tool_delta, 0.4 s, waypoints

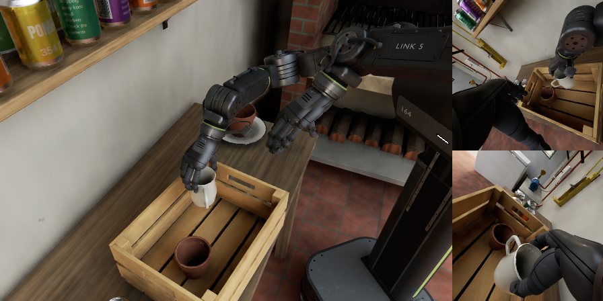R -56 614 590, 1 100 0, -62 0 -78, 57, tips 13 6 104, 18 74 105, 3 76 105, -11 71 103, -23 71 92. L 134 438 536, 0 100 0, 93 0 37, 81, tips 13 10 103, 18 -89 104, 3 -90 105, -11 -90 102, -24 -88 86. Camera 821, 0 66 75, 100 0 0

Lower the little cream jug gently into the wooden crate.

R500501601499499500485t500516499i499490500m500494499r500498500l500500500 L501500500
